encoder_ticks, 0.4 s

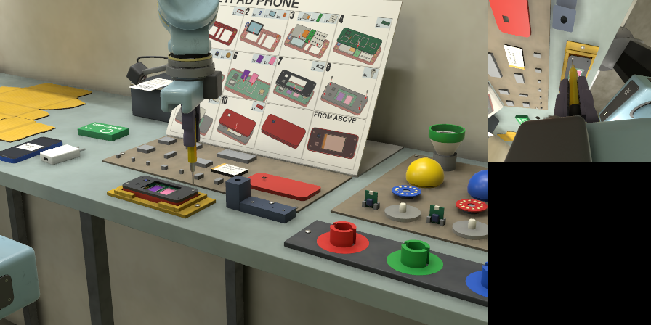R joints 9 25 -18 121 1 42 20, 439 -164 103, -1 1 -100, -92 -40 1, 12. Torso joints 525. Base. Camera -332 -830 421, 76 56 -34, 59 -81 -2
2155,2327,1849,3430,2064,2528,2278,12,525,0,0,2048

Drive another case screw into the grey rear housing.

2277,2311,2008,3441,1952,2512,1803,0,525,0,0,2048
